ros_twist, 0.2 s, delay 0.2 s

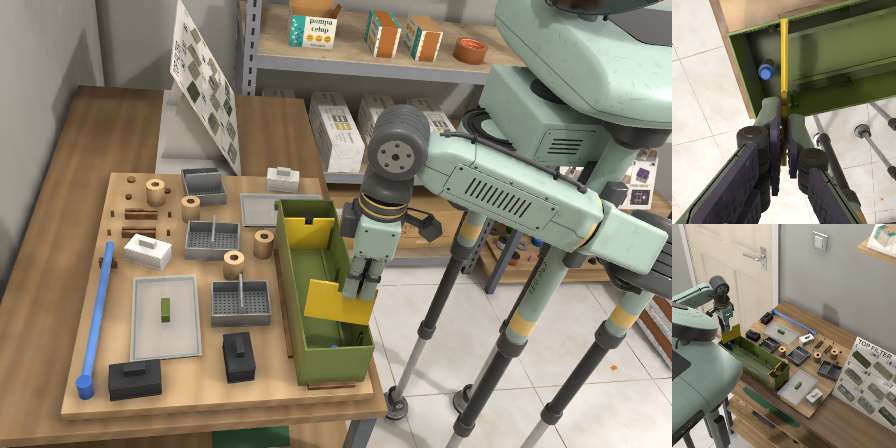R 499 225 206, 0 0 -100, -24 -97 0, 3. Base. Camera 730 754 779, -24 -74 -63, -97 18 16

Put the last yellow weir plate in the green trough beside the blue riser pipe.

twist: {linear: {x: -0.004, y: -0.009, z: -0.051}, angular: {x: 0.00, y: 0.00, z: 0.40}}
gripper: {position: 0.000}
cmd_vel: {linear: {x: 0.000, y: 0.000}, angular: {z: 0.00}}
